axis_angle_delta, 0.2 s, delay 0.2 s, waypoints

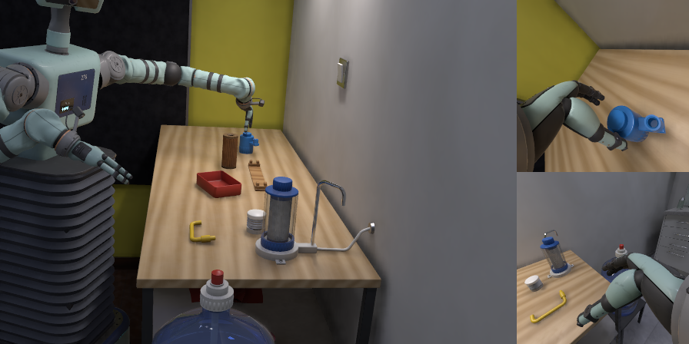R 447 -334 208, 44 63 -64, 82 -57 0, 81, tips 12 -7 104, 18 87 105, 3 87 105. L 451 685 105, 0 0 -100, 15 -99 0, 74, tips 13 4 105, 18 -83 106, 3 -82 106. Base. Camera 1100 -1459 640, -25 92 -31, 96 29 7

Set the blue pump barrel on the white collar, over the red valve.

right position: 0.0 0.0 0.0; gripper: 8.0; thumb: 0.0 0.0 0.0; index: 0.0 0.0 0.0; middle: 0.0 0.0 0.0
left position: 0.1 0.0 -3.4; rotation: -0.36 0.04 -0.93 0.5; gripper: 6.9; thumb: 0.0 -0.3 0.0; index: 0.0 0.3 0.0; middle: 0.0 0.3 0.0
base: 0.0 0.1 0.0
